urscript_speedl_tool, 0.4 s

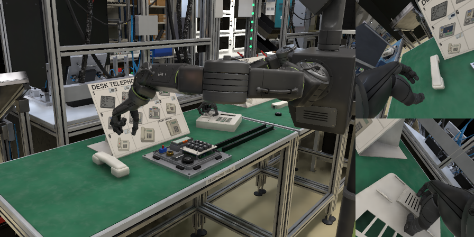R 154 471 1602, 0 100 0, -93 0 36, 29, tips 12 10 91, 13 68 91, 5 37 62, -9 34 55, -18 33 50. L -156 334 970, 2 100 1, 96 -1 -30, 31, tips 13 -17 104, 20 -61 105, 5 -62 105, -8 -34 56, -18 -33 50. Base. Camera 506, 0 29 96, 100 0 0

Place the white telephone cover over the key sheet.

speedl(in_tool([0.000, 0.000, 0.000, 0.00, 0.00, 0.00]), a=5) # right
rq_move(184) # right
set_thumb([0.001, -0.002, 0.000]) # right
set_index([0.001, -0.008, -0.001]) # right
set_middle([0.000, 0.000, 0.000]) # right
set_ring([0.000, 0.000, 0.000]) # right
set_little([0.000, 0.000, 0.000]) # right
speedl(in_tool([0.000, 0.000, 0.000, 0.00, 0.00, 0.00]), a=5) # left
rq_move(155) # left
set_thumb([0.000, 0.000, 0.000]) # left
set_index([0.000, 0.000, 0.000]) # left
set_middle([0.000, 0.000, 0.000]) # left
set_ring([0.000, 0.000, 0.000]) # left
set_little([0.000, 0.000, 0.000]) # left
set_base([0.000, 0.000, 0.000])
